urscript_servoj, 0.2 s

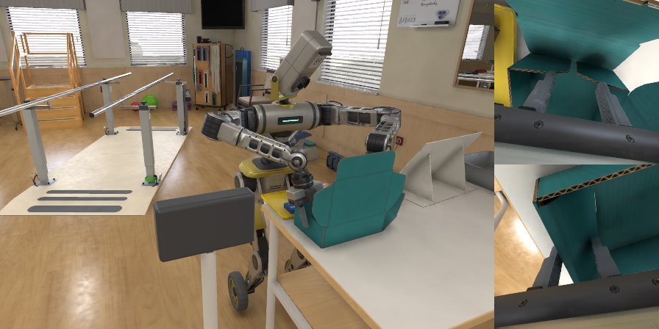R joints 102 35 -114 93 92 -56 55, 530 -124 851, 26 18 -95, -7 98 17, 41. L joints 97 22 -99 76 97 -84 -34, 522 100 882, 1 0 -100, 100 6 1, 57. Torso joints 328. Base. Camera 1340 -657 1399, -88 33 -35, 35 94 1
servoj([1.7864, 0.6047, -1.9851, 1.6236, 1.6064, -0.9765, 0.9664]) # right
rq_move(160) # right
servoj([1.6905, 0.3900, -1.7353, 1.3269, 1.7003, -1.4732, -0.5906]) # left
rq_move(122) # left
set_torso([0.328])
set_base([0.000, 0.000, 0.0000])

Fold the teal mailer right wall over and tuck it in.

servoj([1.7930, 0.5255, -2.0518, 1.6116, 1.4745, -0.9861, 1.0753]) # right
rq_move(170) # right
servoj([1.6757, 0.3894, -1.7427, 1.3264, 1.6984, -1.4645, -0.5934]) # left
rq_move(120) # left
set_torso([0.327])
set_base([0.000, 0.000, -0.0001])
